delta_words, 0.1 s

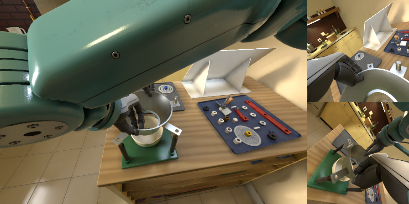R -44 247 167, 26 97 -5, 20 -1 98, 1, tips 15 37 124, 24 54 125, 6 52 124. L -12 246 320, 25 97 -5, -20 0 -98, 0, tips 15 -40 124, 23 -52 126, 7 -51 124. Base. Camera 1299, 0 67 74, 100 0 0

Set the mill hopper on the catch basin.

R down 1 near 3 tipaway 0 close 1t500519492i498490496m500493497 L down 1 near 2 tipaway 0t502484493i498512495m500503498 B500500500
